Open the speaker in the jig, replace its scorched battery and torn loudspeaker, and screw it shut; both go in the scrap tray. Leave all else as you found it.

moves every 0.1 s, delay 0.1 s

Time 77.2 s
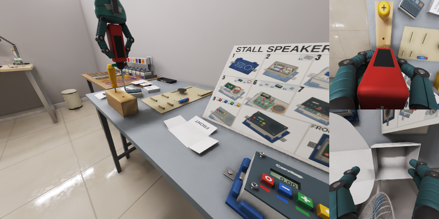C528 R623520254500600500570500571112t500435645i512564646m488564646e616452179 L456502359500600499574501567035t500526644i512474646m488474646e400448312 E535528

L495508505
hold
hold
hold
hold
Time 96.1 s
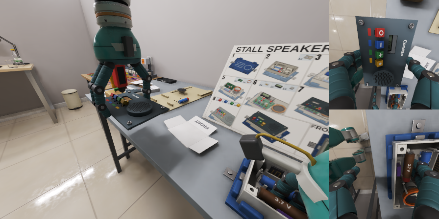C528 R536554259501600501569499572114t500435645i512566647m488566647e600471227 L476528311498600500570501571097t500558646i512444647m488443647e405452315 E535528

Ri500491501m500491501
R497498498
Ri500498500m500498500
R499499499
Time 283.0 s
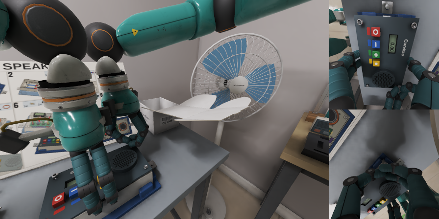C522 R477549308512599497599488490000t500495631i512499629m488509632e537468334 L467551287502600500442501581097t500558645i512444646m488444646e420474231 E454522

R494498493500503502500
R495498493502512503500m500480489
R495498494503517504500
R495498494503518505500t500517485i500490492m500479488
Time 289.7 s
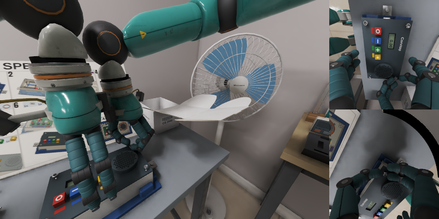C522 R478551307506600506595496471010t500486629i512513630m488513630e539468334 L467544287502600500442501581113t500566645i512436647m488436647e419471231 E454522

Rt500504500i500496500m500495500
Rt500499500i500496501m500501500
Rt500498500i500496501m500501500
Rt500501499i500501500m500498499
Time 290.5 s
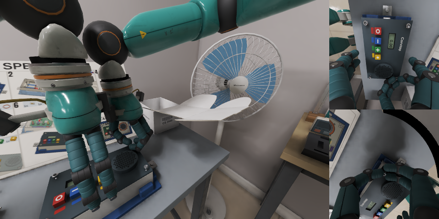C522 R478551307506600506595496471000t500491629i512507629m488509631e539468334 L467544287502600500442501581113t500566645i512436647m488436647e419471231 E454522

Rm500494497
hold
Rt500503499
hold
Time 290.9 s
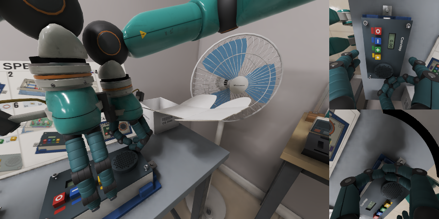C522 R478551307506600506595496471000t500492628i512505628m488509631e539468334 L467544287502600500442501581113t500566645i512436647m488436647e419471231 E454522

hold
hold
hold
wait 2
R500500500
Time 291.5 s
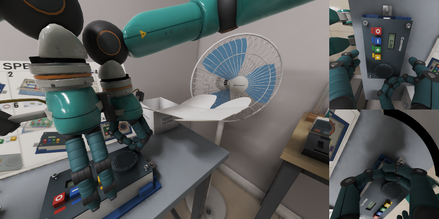C522 R478551307506600506595496471000t500492629i512505628m488509630e539468334 L467544287502600500442501581113t500566645i512436647m488436647e419471231 E454522

R501499501
R501498502
hold
R500499502501500499500t500501500i500501501m500495498
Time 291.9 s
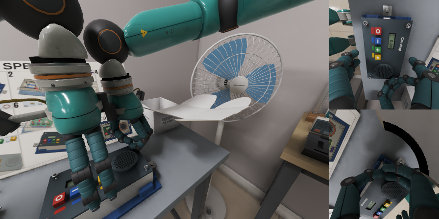C522 R478550307506600506595496471000t500492629i512505628m488509631e539468334 L467544287502600500442502581113t500566645i512436647m488436647e419471231 E454522

R501499503
hold
L500500500
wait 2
Rt500501499m500498499
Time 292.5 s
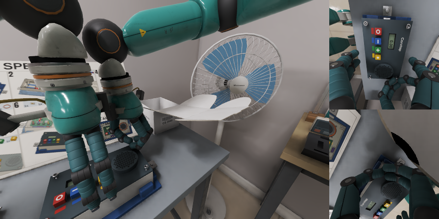C522 R478550308507600506595495471000t500491630i512505629m488509631e539468334 L467544287502600500442501581113t500566645i512436647m488436647e419471231 E454522

R500500502t500500499m500499500
Rt500498500i500502500m500502500
Rt500497500i500503500m500503500
Rt500496500i500505500m500504500
Rt500493500i500508501m500507500
Rt500495500i500507501m500507499
Ri500505501m500504499
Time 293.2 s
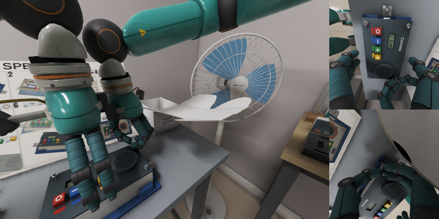C522 R478550308507600507595495471008t500486630i512510629m488513631e539468334 L467544287502600500442501581113t500566645i512436647m488436647e419471231 E454522

Rm500501500
Ri500502500m500499500
L500498500t500496501i500504500m500504500e501495500
Ri500501500 L498490499t500488501i500512500m500512500
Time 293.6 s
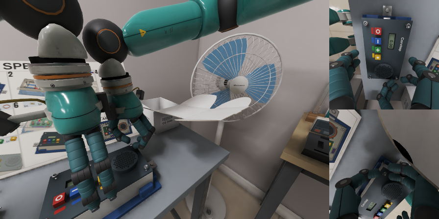C522 R478550308507600506595495471016t500483630i512515630m488516631e539468334 L467544287502600500442502581112t500566645i512436647m488436647e419471231 E454522

L496480497i500512500
L494467494t500491500i500512500m500511500
R500499500 L490454493t500495500i500512500m500512500
R499491499 L483449487t500496500i500512500m500512500
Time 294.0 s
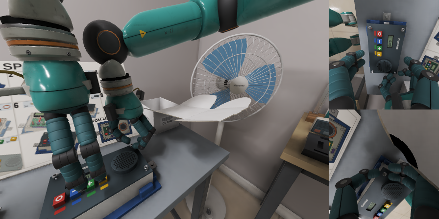C522 R478550308507600506595495471016t500483630i512516630m488516631e539468334 L465533285502600500442501581087t500554646i512450647m488449647e418465229 E454522

R497483497 L476450481t500494500i500512500m500512500
R492474493 L472453477t500492500i500505500m500505500
R488465489497499501500e494481498 L470457476t500491500i500505500m500505500
R490455488487497504500 L467459475500501501500t500491500
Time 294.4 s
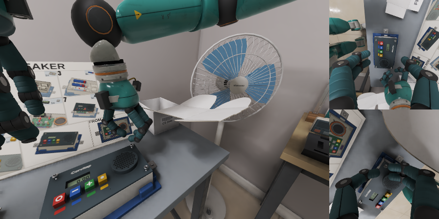C522 R476542306507600506595495471016t500483630i512516630m488516631e538465334 L455512277502600500441501581068t500546646i512461647m488461647e410453219 E454522

R496449490476496507500 L463461472t500501500i500501500m500501500
R500457493470495509500 L460467469t500492499i500509499m500510499
R502471495466494509500 L456477465t500497500i500501500m500501500
R502480496465493508500 L452489463t500495500
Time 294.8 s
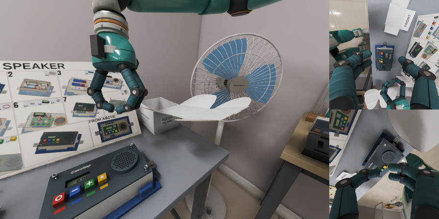C522 R474523301498596472598496478016t500483630i512516630m488516631e547459335 L438497264501600501442500582056t500540646i512467646m488467646e402445202 E454522

R501483496466494509500 L450496462499501501500t500499500e486500449
R502486496469495508500 L451500462e490501449
R503489496473495507500 L451500462e494503450
R502492496479496505500 L451500462e497504452
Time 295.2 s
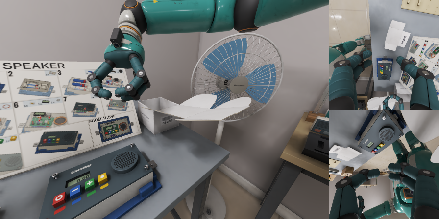C522 R475515299493571430599498488016t500483630i512516630m488516631e554468336 L418495248501600500443501582056t500537646i512465647m488464647e396445180 E454522

R501495497486497503500 L450500462e500503454
R500499498493498501500 L450501462
R500499499 L450500462500501501500
L451500462
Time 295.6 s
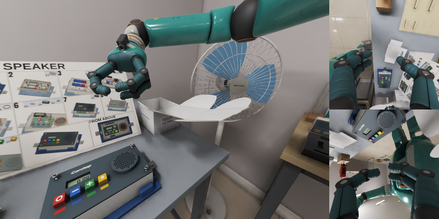C522 R475513297493558419600501492016t500483630i512516630m488516631e554474336 L396495231501600500443501582056t500537646i512465647m488464647e396447160 E454522

L451500462
R500500500 L451500462500500501500
L451500462
L455500465
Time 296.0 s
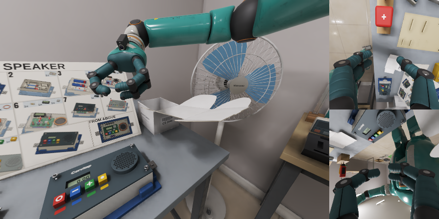C522 R475513297493558419600500492016t500483630i512516630m488516631e554474336 L375495215501600500444500583056t500537646i512465647m488464647e398449146 E454522

L461502470500501501500
L472505479
L484508488
L493506495
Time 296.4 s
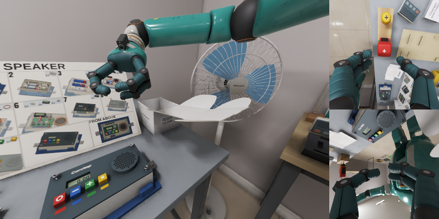C522 R475513297494558419600500492016t500483630i512516630m488516631e554474336 L361497203501600501444500583056t500537646i512465647m488464647e400450141 E454522

hold
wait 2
Rt500498502i500502502m500502502
Rt500486511i500514511m500514511
Rt500465518i500535518m500535518
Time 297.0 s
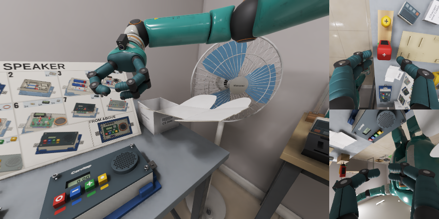C522 R475513297494558419600500492017t500483630i512516631m488516631e554474336 L360498202500600500444500583056t500537646i512465647m488464647e400451141 E454522

Rt500454514i500547514m500547514
Rt500460505i500542505m500542505
Rt500473498
Ri500512497m500512497
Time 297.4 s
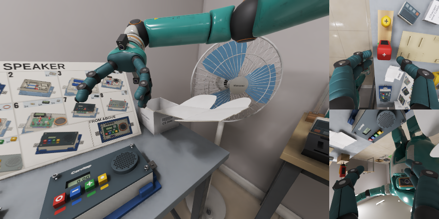C522 R475513297494558419600500492107t500438648i512562649m488562649e554474336 L360498203500600500444500583056t500537646i512465647m488464647e400451141 E454522

hold
Ri500502499
Ri500501500 L501506500
L502516501500499500500e500500499
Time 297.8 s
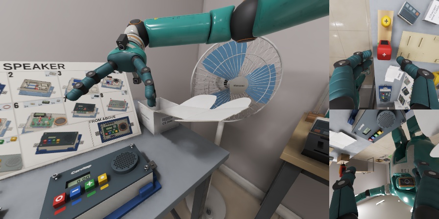C522 R475513297494558419600500492126t500425646i512573646m488574647e554474336 L360498203500600500444500583056t500537646i512465647m488464647e400451141 E454522

L502528502
L501537502
L500543500
L499545500
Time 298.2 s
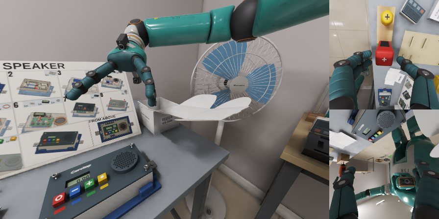C522 R475513297493558419600500492126t500425646i512574646m488574646e554473336 L360508203500600500444500583056t500537646i512465647m488464647e400452140 E454522

L500540500
L500531500
L500519500
L500508501
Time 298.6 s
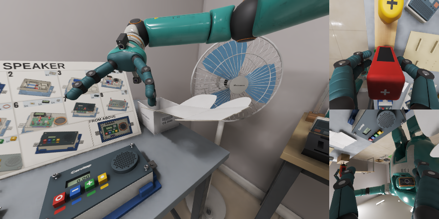C522 R475513297494558419600500492126t500425646i512574646m488574646e554473336 L360525203500600500444500583056t500537646i512465647m488464647e399457140 E454522

hold
hold
L500500500
Rt500509500i500495500m500494500 Lt500495500i500505500m500505500
Rt500510500
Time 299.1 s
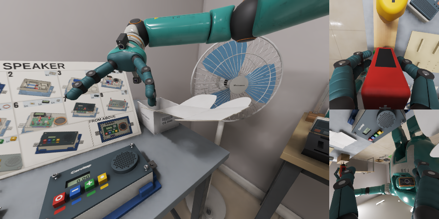C522 R475513297494558419600500492126t500425646i512574646m488574646e554473336 L360527203500600500444500583056t500537646i512465647m488464647e398458140 E454522

Rt500504499i500495500m500495500 Lt500495500i500505500m500505500
Rt500502499i500495500m500495500 Lt500495500i500505500m500505500
Rt500501500i500498500m500499500 Lt500495500i500505500m500505500
Rt500509503i500493502m500492502 Lt500494500i500505500m500505500
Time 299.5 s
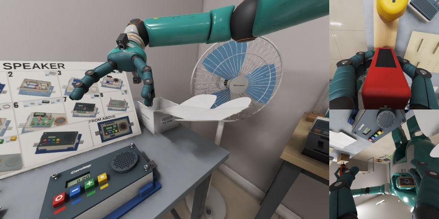C522 R475513297494558419600500492116t500433645i512566647m488566647e554474336 L360527203500600500444500583043t500531646i512471647m488470647e398458140 E454522

Rt500501500i500498500m500498500 Lt500494500i500505500m500505500
Rt500509502i500492502m500491502 Lt500498500i500501500m500501500
Rt500522502i500482502m500482502 Lt500484495i500512497m500512497
Rt500502500i500498500m500498500 Lt500470487i500523492m500523492
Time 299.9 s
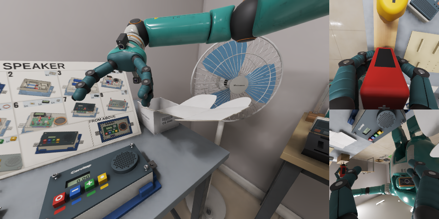C522 R475513297494558419600500492102t500440647i512560648m488559648e554473336 L360527203500600500444500583039t500528646i512473647m488472647e398458140 E454522

Rt500490498i500507498m500508498 Lt500462480i500531487m500531487
Rt500485497
Lt500463481i500532488m500532488
hold
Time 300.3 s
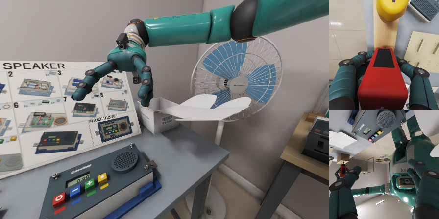C522 R475513297494558419600500492109t500436646i512562647m488562647e554473336 L360527203500600500444500583035t500526645i512474646m488473646e398458140 E454522

Li500532487
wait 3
R500502497 L500494500
R499504491 L500484500
R499507484 L500469500
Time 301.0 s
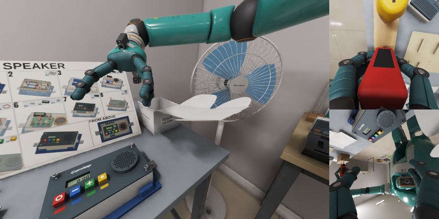C522 R475513297493558419600500492111t500435646i512564647m488564647e554474336 L360527203500600500444500583035t500526645i512474646m488473647e398457140 E454522

R499510479 L500455500
R499510479 L505450503500505500500
R499508483 L512456507500513500500
R499505489 L521470513500523500500e501489504
